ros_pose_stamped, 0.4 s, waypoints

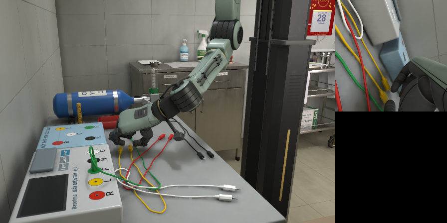R 425 123 16, 16 -56 -82, 98 3 17, 9, tips 22 36 128, 23 77 131, 8 52 90, -14 48 80. Base. Camera 435 1000 385, -15 -95 -29, -99 15 0
pose: {position: {x: 0.4253, y: 0.1231, z: 0.0162}, orientation: {x: 0.680, y: 0.667, z: -0.144, w: 0.268}}
gripper: {position: 0.0092}
thumb: {thumb_x: 0.0223, thumb_y: 0.0364, thumb_z: 0.1284}
index: {index_x: 0.0234, index_y: 0.0771, index_z: 0.1309}
middle: {middle_x: 0.0081, middle_y: 0.0524, middle_z: 0.0901}
ring: {ring_x: -0.0135, ring_y: 0.0484, ring_z: 0.0798}
base: {forward: 0.0000, left: 0.0000, turn_left: 0.000}

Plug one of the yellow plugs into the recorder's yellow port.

pose: {position: {x: 0.4248, y: 0.1226, z: 0.0045}, orientation: {x: 0.680, y: 0.668, z: -0.142, w: 0.268}}
thumb: {thumb_x: 0.0222, thumb_y: 0.0365, thumb_z: 0.1285}
index: {index_x: 0.0235, index_y: 0.0772, index_z: 0.1307}
middle: {middle_x: 0.0072, middle_y: 0.0530, middle_z: 0.0898}
ring: {ring_x: -0.0134, ring_y: 0.0481, ring_z: 0.0803}
base: {forward: 0.0001, left: 0.0000, turn_left: 0.000}
